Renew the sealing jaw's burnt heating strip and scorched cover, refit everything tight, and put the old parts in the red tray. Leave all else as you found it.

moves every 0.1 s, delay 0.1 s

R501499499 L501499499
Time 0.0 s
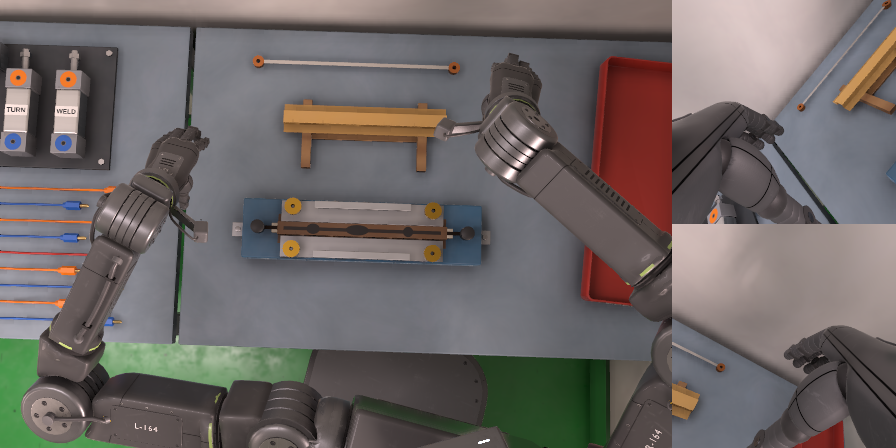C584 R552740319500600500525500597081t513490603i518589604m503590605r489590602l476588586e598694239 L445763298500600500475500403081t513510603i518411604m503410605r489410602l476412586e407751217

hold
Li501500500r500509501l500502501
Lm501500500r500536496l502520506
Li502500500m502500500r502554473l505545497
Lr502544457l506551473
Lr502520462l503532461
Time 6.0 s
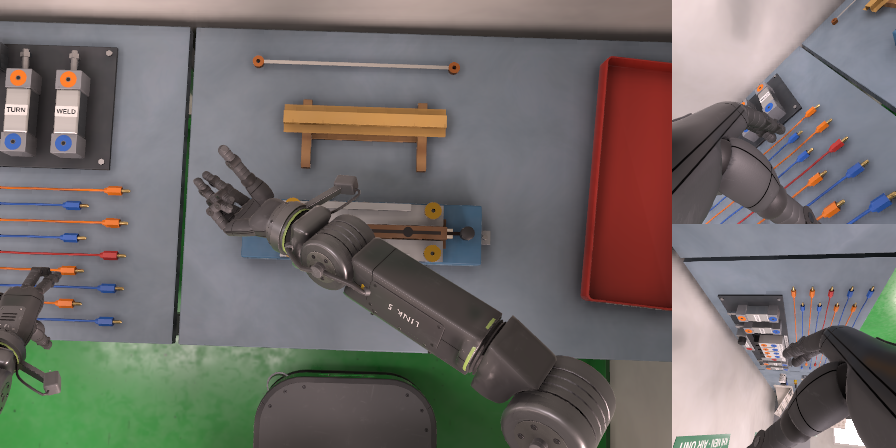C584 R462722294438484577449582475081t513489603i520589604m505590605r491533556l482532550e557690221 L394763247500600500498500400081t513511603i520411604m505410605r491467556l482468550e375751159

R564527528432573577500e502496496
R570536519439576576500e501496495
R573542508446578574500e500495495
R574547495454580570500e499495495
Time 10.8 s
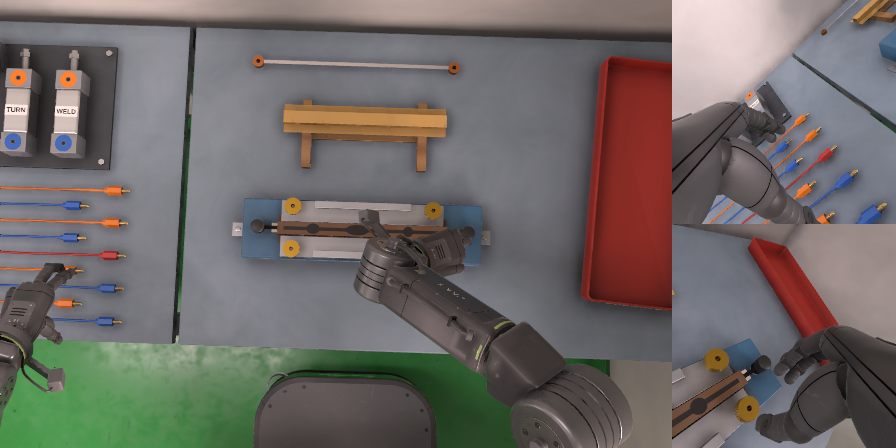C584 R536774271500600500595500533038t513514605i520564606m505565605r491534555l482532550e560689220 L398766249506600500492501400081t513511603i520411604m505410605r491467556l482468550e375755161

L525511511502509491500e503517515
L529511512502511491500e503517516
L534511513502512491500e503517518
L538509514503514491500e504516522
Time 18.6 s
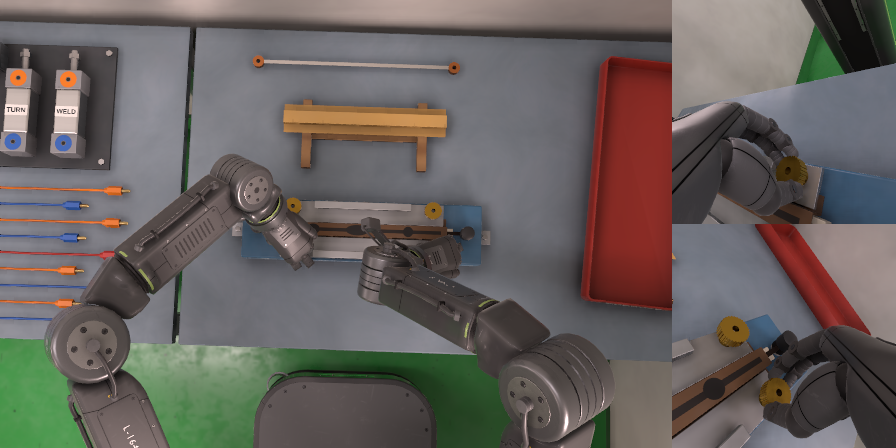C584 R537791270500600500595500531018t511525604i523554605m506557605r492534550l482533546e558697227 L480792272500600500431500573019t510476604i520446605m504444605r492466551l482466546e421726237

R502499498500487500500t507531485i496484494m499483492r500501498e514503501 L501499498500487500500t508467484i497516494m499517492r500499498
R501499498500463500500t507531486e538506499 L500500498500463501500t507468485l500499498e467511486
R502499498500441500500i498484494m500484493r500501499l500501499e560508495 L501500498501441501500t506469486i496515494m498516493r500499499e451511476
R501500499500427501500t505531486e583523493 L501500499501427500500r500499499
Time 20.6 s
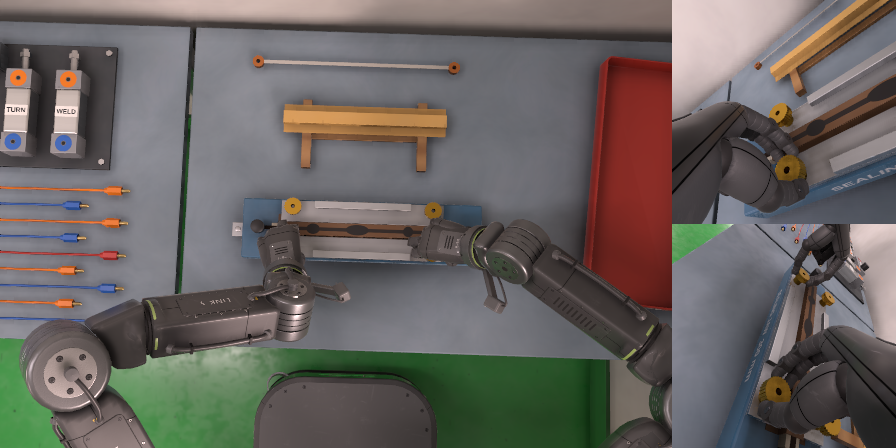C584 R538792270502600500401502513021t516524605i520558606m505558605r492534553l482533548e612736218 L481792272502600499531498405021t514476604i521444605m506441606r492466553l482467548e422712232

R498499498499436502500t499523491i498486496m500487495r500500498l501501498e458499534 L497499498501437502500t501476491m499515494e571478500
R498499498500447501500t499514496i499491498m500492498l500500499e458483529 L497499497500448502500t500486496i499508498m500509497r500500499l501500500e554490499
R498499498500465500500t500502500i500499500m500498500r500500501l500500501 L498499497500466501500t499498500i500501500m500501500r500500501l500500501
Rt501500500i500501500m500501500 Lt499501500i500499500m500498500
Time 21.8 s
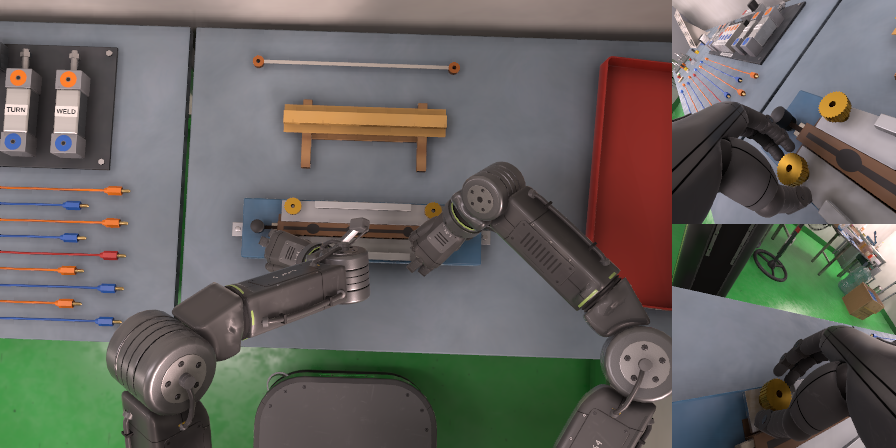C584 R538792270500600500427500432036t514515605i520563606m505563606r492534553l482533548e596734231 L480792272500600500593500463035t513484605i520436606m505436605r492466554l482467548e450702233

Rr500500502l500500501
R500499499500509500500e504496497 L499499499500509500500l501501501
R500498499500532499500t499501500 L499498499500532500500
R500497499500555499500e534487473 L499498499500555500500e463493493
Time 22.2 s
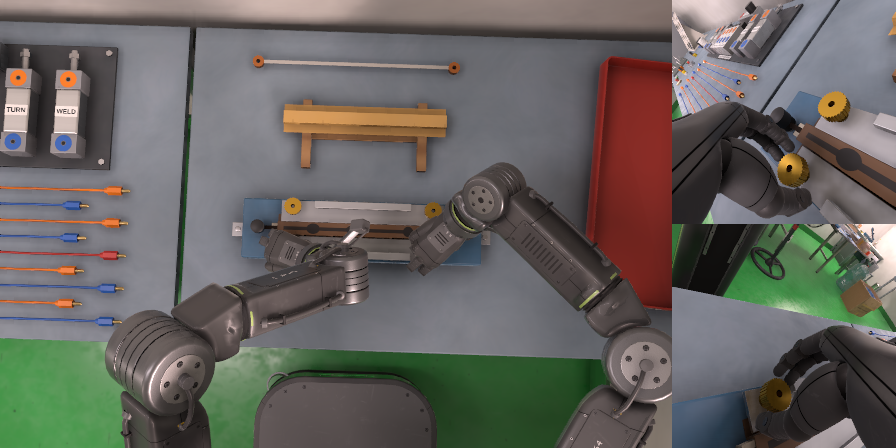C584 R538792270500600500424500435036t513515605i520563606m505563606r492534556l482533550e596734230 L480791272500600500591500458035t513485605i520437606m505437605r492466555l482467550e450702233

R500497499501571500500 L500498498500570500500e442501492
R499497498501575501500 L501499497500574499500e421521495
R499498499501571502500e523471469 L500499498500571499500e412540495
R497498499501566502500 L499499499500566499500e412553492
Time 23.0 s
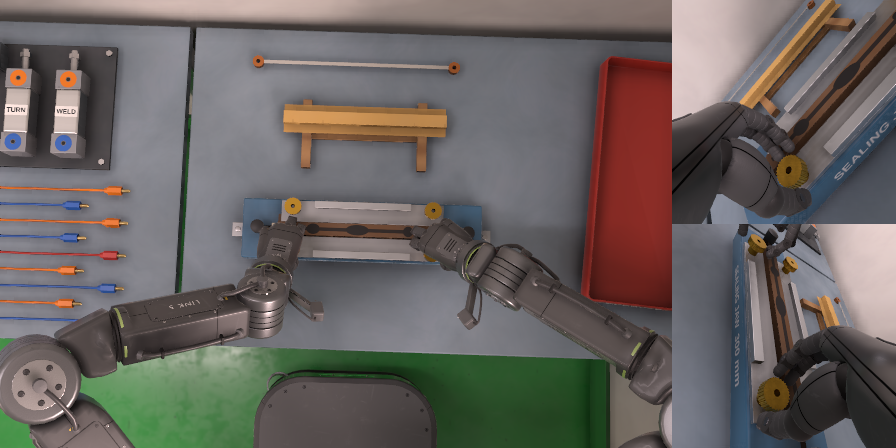C584 R538791271501600500424501565035t512516605i520563606m505563606r492534556l482533550e606712215 L480791272499600499474499404035t513485605i520437606m505437605r492466555l482467550e410716227

R499499498500545501500e508522506 L500500499500545499500
R500499502501550501500e510537513 L500500500500549499500e487508492
R501498503502555501500 L501499501500553499500e486524497
R501497502502560500500 L500499502501558499500
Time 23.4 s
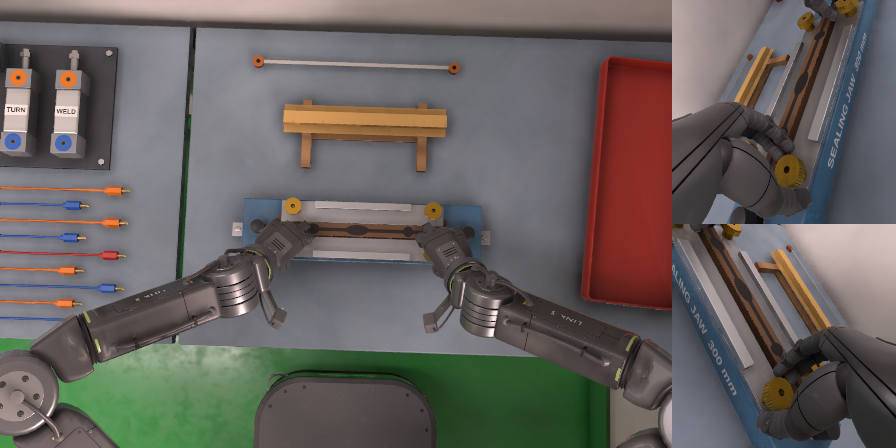C584 R538792270501600498465502594035t512516605i520563606m505563606r492534556l482533550e606713216 L480791271499600499429498430035t513485605i520437606m505437605r492466555l482467550e403720223

R499498500502563500500 L499499501500562499500
R498499499501567500500e442480531 L499499500500568498500
R499500499500572499500t500502500i500499500m501499500e420461527 L500499498499573498500t500499500i500501500m500501500
R500500499500576499500t500506500i500494500m501494500e403450518 L502499498499577497500t500494500i500506500m500505500
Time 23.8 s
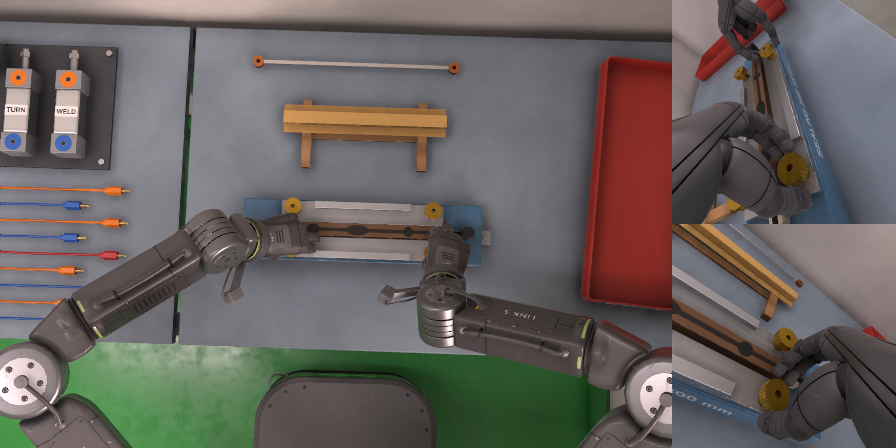C584 R537791270499600499535501594035t512516605i520563606m505563606r492534556l482533550e597715224 L480792272497600499400497491035t513485605i520437606m505437605r492466555l482467550e401732225

R501500499500579498500t500506500e405462513 L502500497499579497500m500505500e552508534
R501498499501565498500t500506500i500494500m500494500 L502500497499565497500t500494500i500506500m500506500e550491528
R501498499501541499500t501507498i500496499m500497499 L502499498500541499500t500498500i500502500m500501500
Rt503525491i499488496m499488495r500500498l501501499 Lt501483495i499508498m500508497r500500499l500500499e520486508
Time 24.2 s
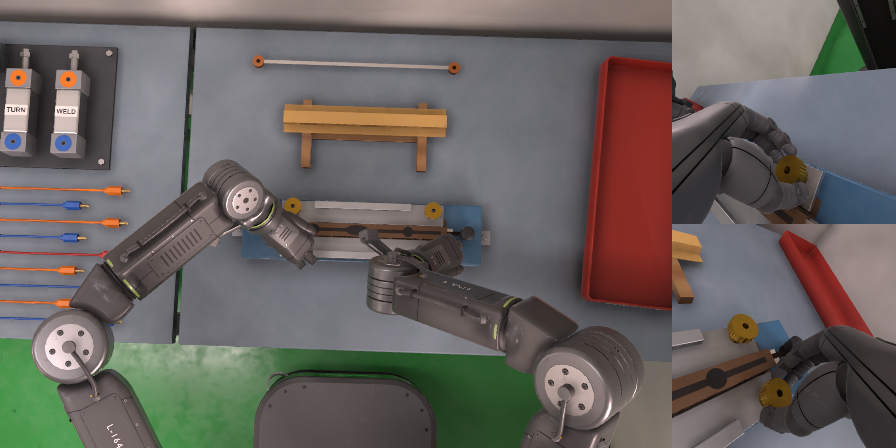C584 R538792270500600500592500540024t512521605i520557606m506558606r492534556l482533550e569702229 L480792272500600499425501566024t513480605i520443606m505442606r492466555l482467550e414736235

Rt505538481i497482493m499482491l501500498 L501498499t503466485i498517494m499516493r500500497l500500498
R501498499500486500500i497482493r500500497l501500498 L500498499500486501500t505458477i497521491m499520490
R501498499500461500500t505536482m499483492l500500498 L501498499500460501500t504462480i497518492m499517491l501500498
R501498499500439500500t505533484i498483494m499484493r500500498l500500498 L501498498501438501500t503465483i497518493m500517492r500500498l501500498
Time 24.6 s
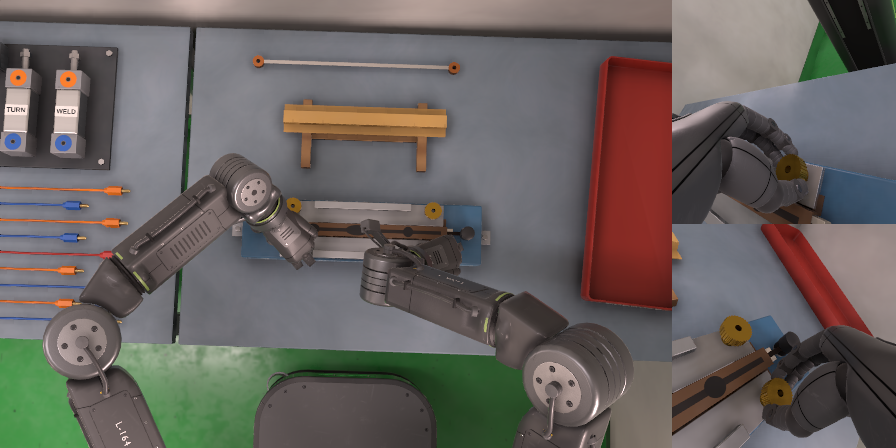C584 R537792270500600500592500539020t512523604i519556605m505556605r492534553l483533548e566702230 L480792272500600499426500567019t514476604i520445605m505444605r492466553l482467548e418733237

R501499498500426500500t505530487i499486495m499486494r499500498e563508484 L501498498501426500500t502473489i498514496m500513495r500500498e457480468
R500499498500424500500t504524491i499488497m500489496r499500498l501501498e583530484 L501498499501425499500t501476491i499512496m500511496r500500498l500500498
R500498499501427501500t502519493i499491497m501492497r500500498e593551481 L502498499501428499500t502481494i498510498m499510497r500500498l500500498
R501498499501433501500t501514496i498493498m501494498r500500498l500500498e584556477 L502499499501434498500t501487496i498507498m500507498r500500498
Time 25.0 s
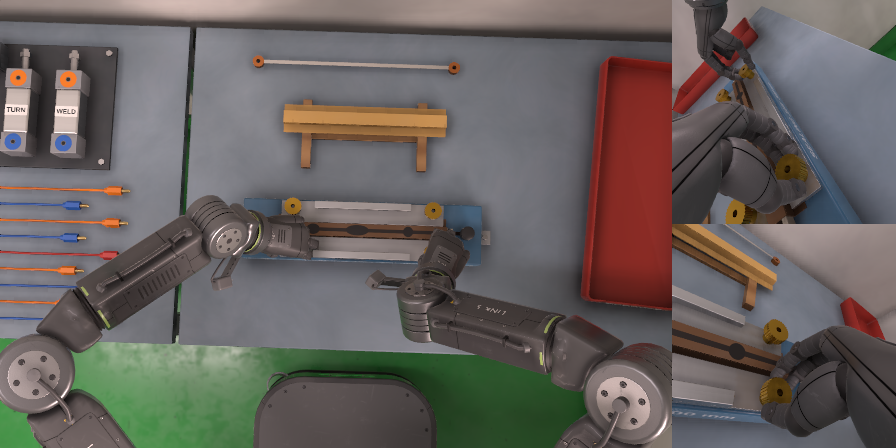C584 R537792270500600498538501592020t513524604i521556605m504556605r491534551l483533545e583703225 L480792272498600500400498494020t512477604i521445605m505444605r492466551l483467546e405727228

R501498500502445501500t501510497i498494498m501495498r500500498l500500498e564548477 L501498499501446498500t501490497i498505499m500504499r500500498l500499498e531430487
R501498500502455501500m500493498r500501498e544536479 L499498498500456498500t501491498i499502500m501501500e531447492
R501498500502462500500t501515496i499492498m500492497l500501499 L499499498500463499500i500501500r499499499e517475496
R500498500501465500500t502522493i499488497m500489496 L499499498500466499500t502486497i499504499m500505499l500499500e499503501
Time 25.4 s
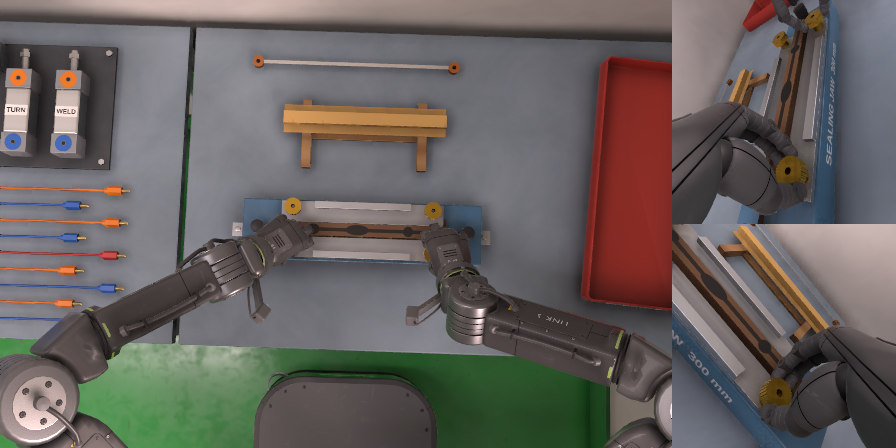C584 R538792270500600499477501597021t513522604i520557605m505556605r492534548l482534543e606719219 L480792272499600500422499438022t512479605i520445606m505443605r492466548l482466544e411707222

R500499499500462500500t502529488i498485495m499487494r500501499 L500499499500462500500t503488497m500506498e488525507
R500499499500456500500m499488495l500501500 L500499500501455500500i499506498m500508497r500499499l500499499e485540513
R500499499500450501500t501526490i498487496e511518495 L499499500501448500500t504487497i499507498m500509497e494541518
R500498500501445501500r499501499 L499498500502443500500t504486496i499507498r500499499
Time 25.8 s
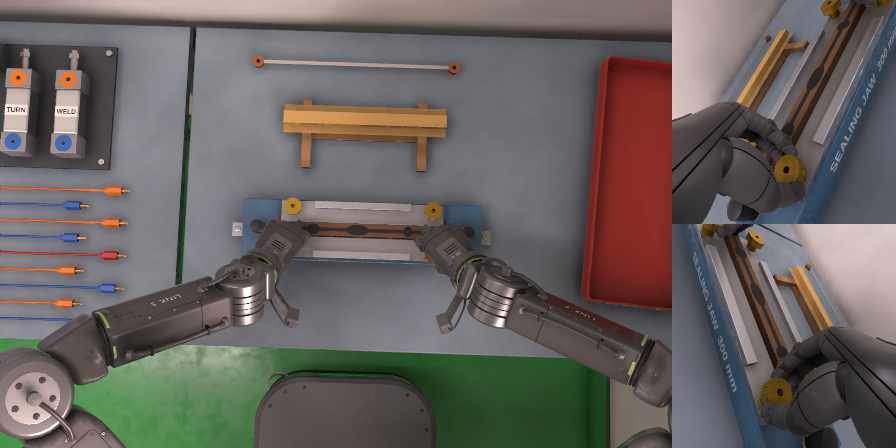C584 R538792270501600499437502578020t513524604i520556605m504556605r492535548l482535543e611721215 L480792272499600499455498411021t511477604i520445605m505442605r492465548l482465543e409711223

R500498500501441501500t501524491m501489496 L499498500501439500500t504482494i498509497m499510496e532508524
R500499500501436501500t501522492i498488496m501490496 L500499499501436500500e554485523
R500499499500430501500t500519494i498490497m501491497 L500499499500430501500i498510497e576464518
R500499499500425502500t500517494m500492497 L499499499500426502500t503480494i498511497m500510497e592454509
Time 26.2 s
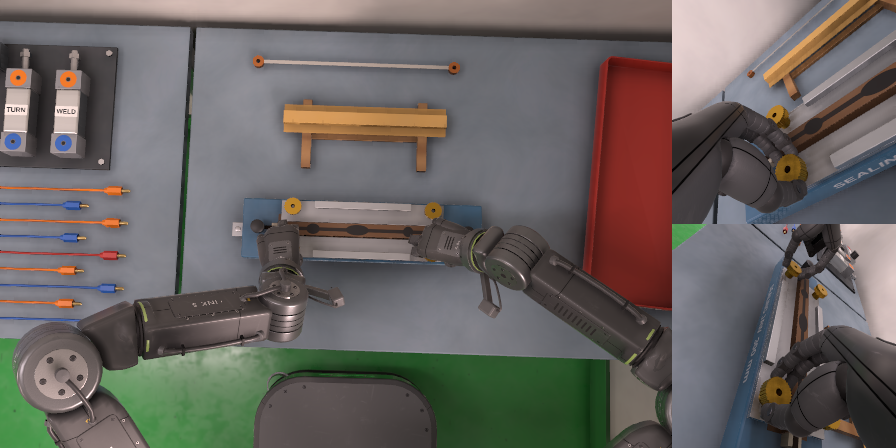C584 R538792270502600500403502523020t513523604i520556605m505556605r491536547l482535543e613731216 L480792272501600499521499402020t513477604i520444605m505443605r492464547l482465543e416716230

R499499498499422502500t499516495e458517539 L499498499500423502500t503477492i498513496m500512496e592462503
R499499498499428502500t499511497i499493498m500494498e450496538 L499498498501428502500t502483495i499509497m500509497e579477500
R499499498499449501500t500503500i500498500m500498500 L500498498501449501500t500495499i500503499m500502499
R499498499500472500500t501499500i500501500m500499500e475487515 L500498498501473501500t499500500i500499500m500499500
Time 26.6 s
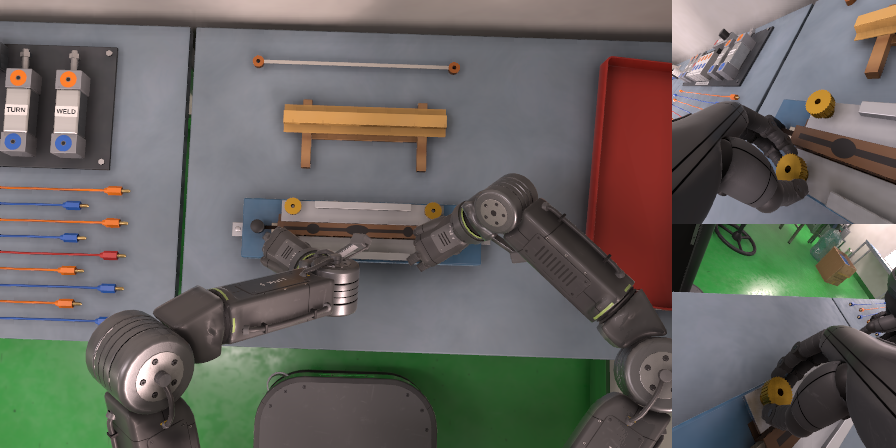C584 R538792270499600500417499444021t512523604i520557605m505557605r491536547l482535543e602736227 L480792272500600499586499449020t514477604i520444605m504444605r492464547l482465543e444703233

Rt501499500i500501500m500501500 Lt500501500i499498500m500498500
Rt500499500i500502500m500502500 Lt500501500i499498500m500498500
R500499498t500498500i500502500m500503500 Lt500502500i500498500m500497500
Rt500493500i500506500m500506500r500500501l500500501 Lt500506500i500495500m500495500r500500501l500500501
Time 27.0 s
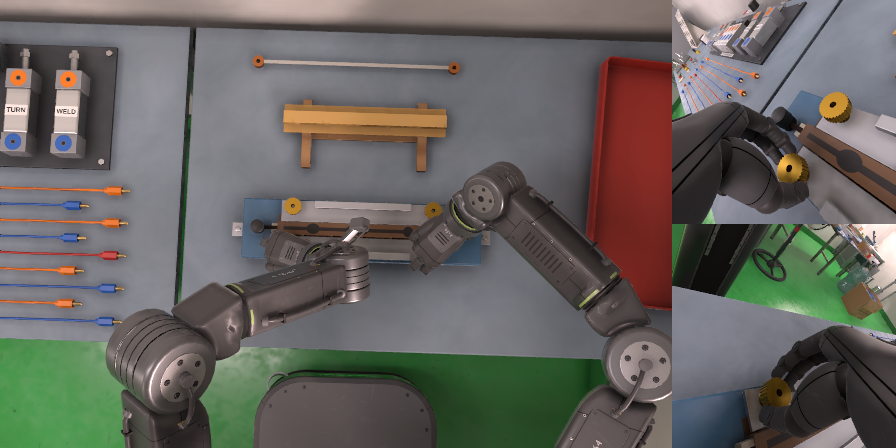C584 R538791270499600500427499432026t513521605i520559605m505559606r491536547l482535543e596733231 L480791272500600500593500463025t513479605i520441605m505441605r492464547l482465543e450702233

Rt500494500i500504500r500498503l500498502 Lt500505500i500495500m500496500r500500503l500501503
Rt499496500m500502500r500498505l501497503 Lr500501503
Rr500499503l500499503 Li500499500r500502505l500501504
Rl500500502 Lm501500500r500500503
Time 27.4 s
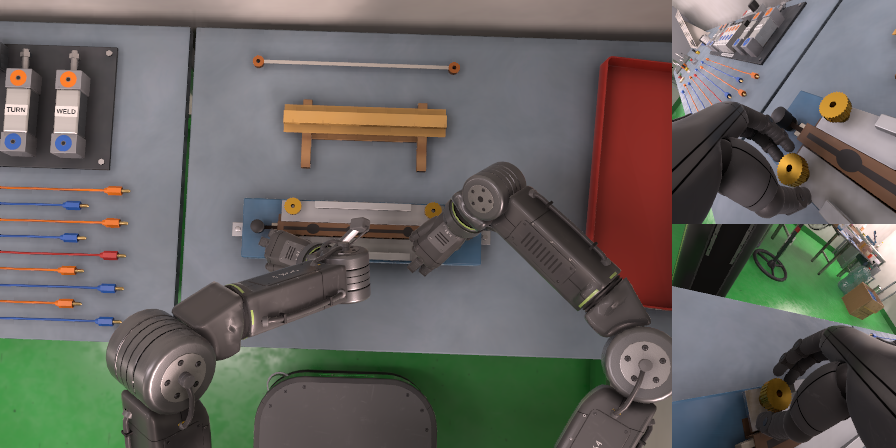C584 R538791270500600500427500432036t513515605i520563605m505564606r491534551l482533546e596733231 L480791272500600500593500463035t513484605i520436605m505437605r492465550l482466545e450702233

Rr500500502l500500502 Lr500500503l500500502
Lr500500502l500500501
Rt500501500 Ll500500501
Rr500500502l501500501 Lr500500502
Rl501500501 Ll501500501
Rr500500502l501500501 Lr500500501
Rl500500501
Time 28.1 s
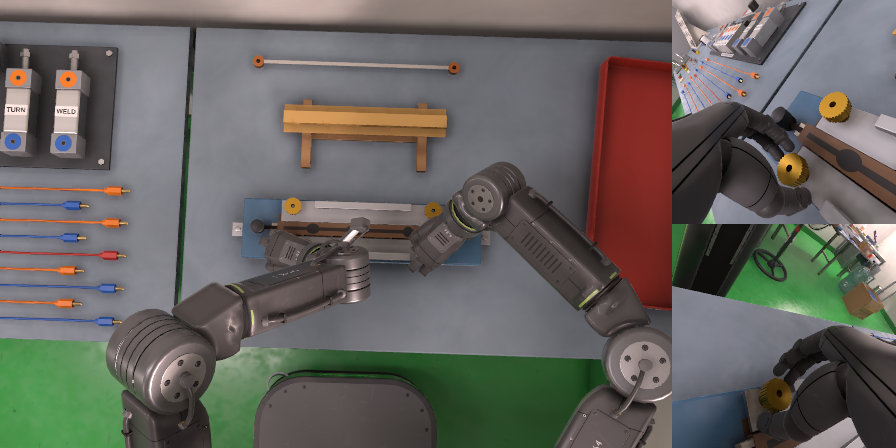C584 R538791270500600500427500432035t513516605i520563605m505563606r491534555l482533549e596733231 L480791272500600500593500463035t513484605i520436605m506437605r492466555l482467549e450702233

Rl500500501 L499499499l500501501e502499499
R498500499 L498499499e502499499
hold
L498500499
hold
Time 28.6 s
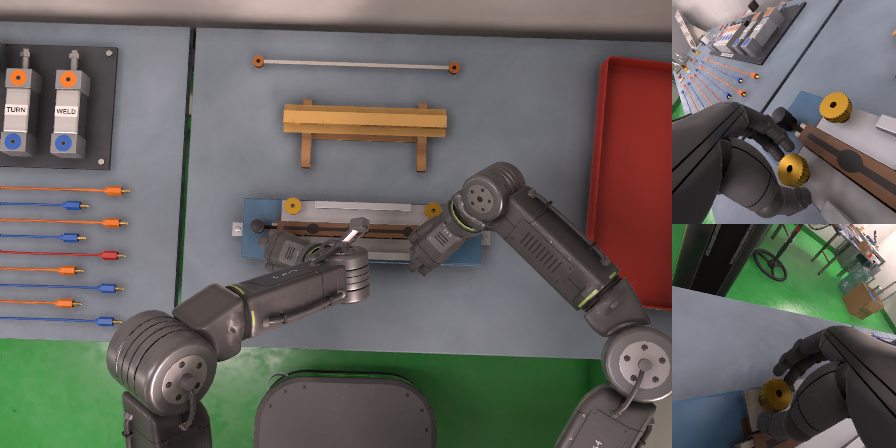C584 R538791270500600500427500432035t513516605i520563605m505563606r491534555l482533550e596733231 L480791272500600500593500463035t513484605i520436605m506437605r492466555l482468550e450702233

hold
hold
R499499499500525499500 L499498499500524500500
R500498499500550499500e531491476 L499498499500549500500e467493493
R500497499500569500500 L499498499500569499500e446496491
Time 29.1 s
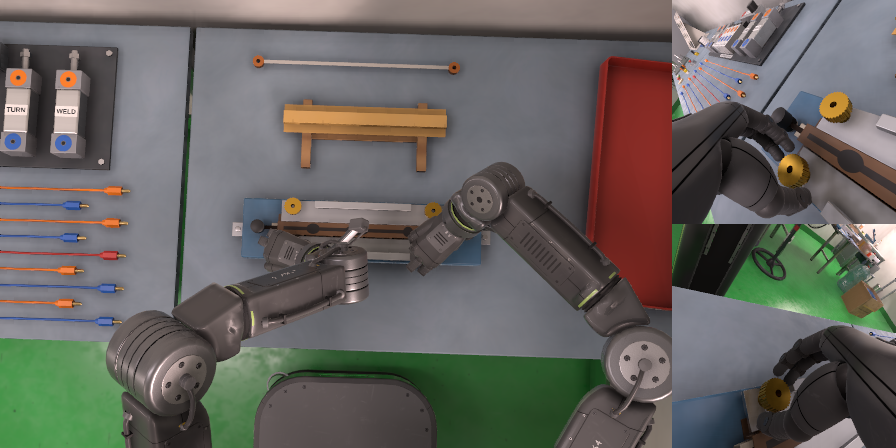C584 R537792270500600500424500435035t513516605i520563605m505563606r491534555l482533550e597733230 L480792272500600500591500458035t513484605i520436605m506437605r492466555l482468550e450702232

R500497498501576501500 L500498497500576499500e425515494
R499498498501573502500e527473467 L501499497500573499500e413534495
R498498499501568502500 L500499498500568499500e410551493
R497498499501560502500e491449484 L498499500501560499500e423551488
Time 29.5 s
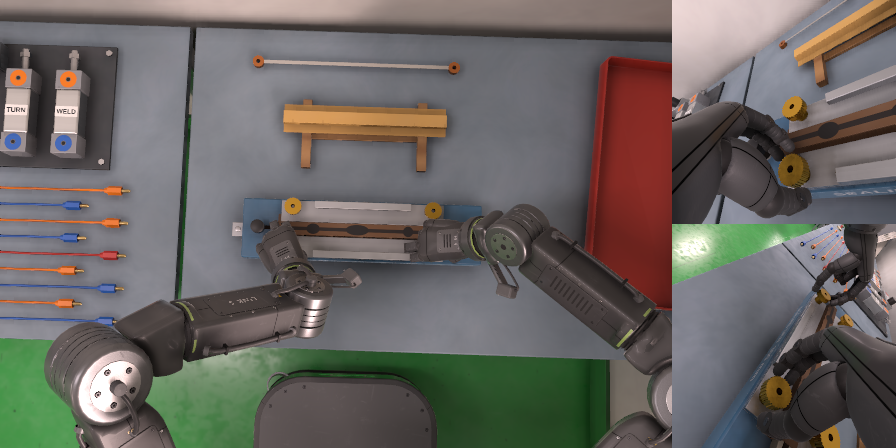C584 R538792270502600500400502509035t513516605i520563605m505563606r491534555l482533550e609726219 L480791272500600498534499406035t513484605i520436605m506437605r492466555l482468550e429704230

R497497498501551502500e474440492 L497499501502552499500
R499498497500544502500e474453496 L497499500502545499500e459528485
R500498496500540502500e488481499 L499499500501541499500e469521487
R500499498500541501500e505511503 L500499500500541499500
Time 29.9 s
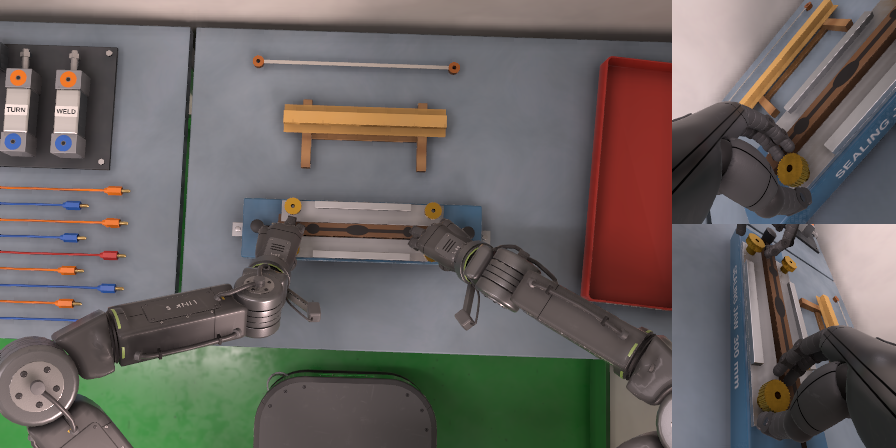C584 R537791270501600500425501566035t513516605i520563605m505563606r491534555l482533550e604709215 L480791272499600499472499404035t513484605i520436605m506437605r492466555l482468550e408717226

R499499500501547501500e512533509 L500500500500546499500
R500498502502552501500e506536516 L500499500500551499500e488513494
R501497502502558501500 L500498501501555499500e487532500
R500497501502561500500 L500498501501560498500
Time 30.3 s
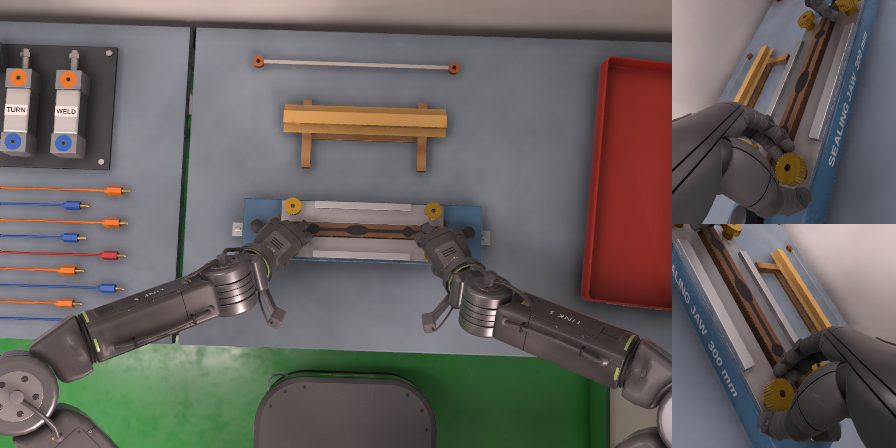C584 R537792270501600498465502594035t513516605i520563605m505563606r491534555l482533550e606715217 L480792271499600498429498430035t513484605i520436605m506437605r492466555l482468550e402720222

R499498500501565500500e452489531 L499499500500564498500
R498499499500570500500e430468529 L499499499500571498500
R499500499500574499500t500504500i500496500m500496500e410454522 L501499498500576498500t499496500i500504500m500504500
R501500499500578498500t500506500i500494500m500494500e401453514 L502499497500579498500t499495500i500505500m500505500e546518534
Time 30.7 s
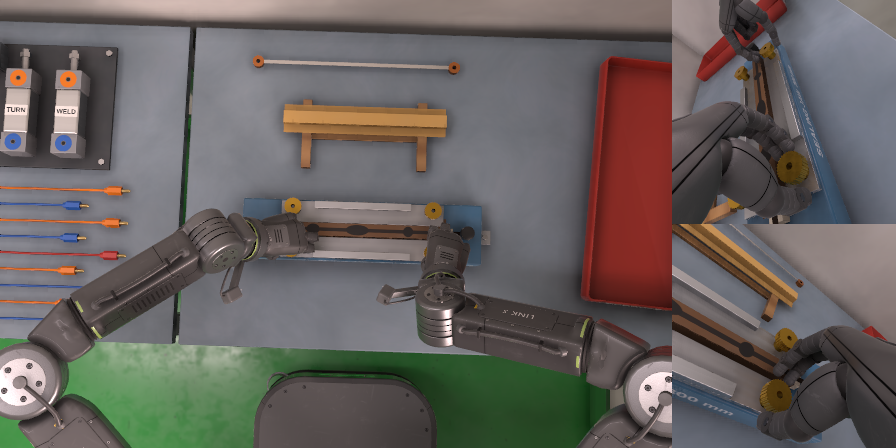C584 R537791270499600499535502594035t513516605i520563605m505563606r491534555l482533550e594713226 L479791272498600499400498491035t513484605i520436605m506437605r492466555l482468550e401734226

R501499500501574498500m500494500e416472510 L502500497499574498500t500495500i500505500m500505500e555495533
R501497499501553498500t500505500i500495500m500499500 L502499498499553498500t500495500i500506500m500501500e545483523
R500498499501529499500t500506498i499497499m500497498 Lt501494499i499503500m500503499
Rt503524491i498488496m500487494r500500498l500500499 Lt502478493i498510497m499511496r500500498l500499498
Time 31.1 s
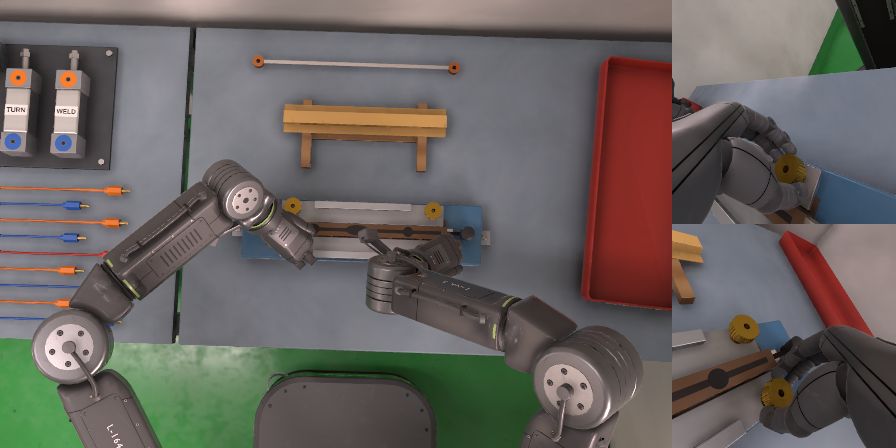C584 R537792270500600500592500540025t512521605i520558606m505559606r491534555l482533550e567702229 L479792272500600500425500566025t513479605i520442606m505441606r492466555l482468550e416735236

R500499498500498500500t505538480i497480492m499479490l501500498 L501498499501497500500t504464482i498517493m499518492l501500498
R500498499500474500500t506540477i497478491m499478489r500500497 L500498498501473501500t504461479i498520492m499519491r500500497l501500498
R501498499500449500500t506541476i497477491m499476489l501501498 L500498498501449501500t503467484i498517494m500516493l501499498
R501498498500431501500t505539477m498477489r500500498l501500498e552498485 L501498498500432501500t502472488i497514495m500514494r500500498l501500498e458484471
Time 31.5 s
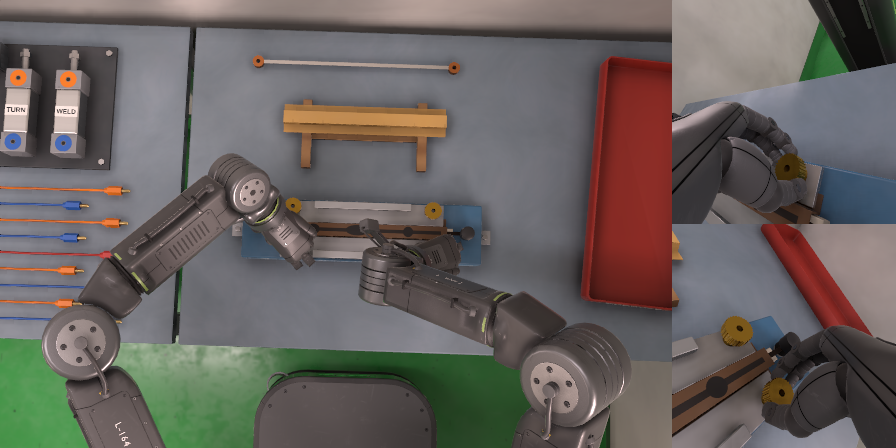C584 R537792271500600500592500538019t513525604i520556605m506557605r491534553l482533548e566702229 L480792272500600500426500567019t513475604i521444605m505443605r492466553l482467548e416733236

R500499497500424501500t504536481i496483494m498481492r500500498l500500498e577520485 L501498499500425500500t503473489i497514496m500514495r500500498l500500498
R500499498500425501500t502529487i495490496m500485494r500500498l500500498e592543483 L501498499500425499500t504475489i497513496r500500498l500500498
R500499498501428501500t501521492i496493498m498488496r500500498l500500498e593558479 L502499500501428499500t504477491i497512497m500513496r500500498l500500498e503436476
R502498499502439500500t501512496i498496498m499492497r500500498e574553477 L501498499501438498500t502481493i498510497m500511497r500500498e526426483
